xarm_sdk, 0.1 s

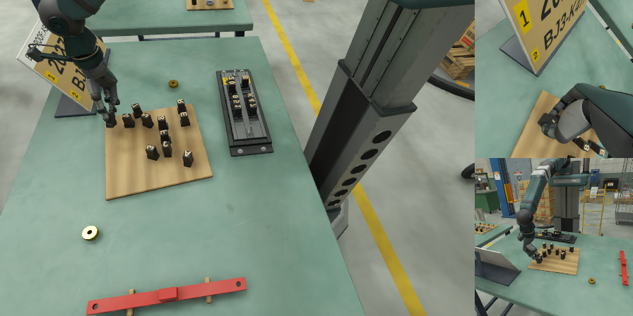R 686 -9 61, 4 59 -81, -28 -77 -58, 7, tips 15 30 124, 15 62 125, 6 44 64. Base. Camera 508 550 555, -18 -57 -80, -97 25 4
arm.set_servo_cartesian([686.3, -9.0, 61.5, -144.5, 7.6, -14.8])
arm.set_gripper_position(66)
arm.move_thumb(15.5, 30.4, 123.7)
arm.move_index(15.4, 62.0, 124.5)
arm.move_middle(6.4, 43.7, 63.8)
base.move(0.0, 0.0, 0.0)

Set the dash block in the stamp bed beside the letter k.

arm.set_servo_cartesian([671.8, -10.4, 103.5, -143.7, 6.8, -11.2])
arm.set_gripper_position(0)
arm.move_thumb(16.4, 40.6, 120.5)
arm.move_index(17.4, 50.0, 121.5)
arm.move_middle(6.4, 44.7, 63.2)
base.move(-0.2, 0.0, 0.0)
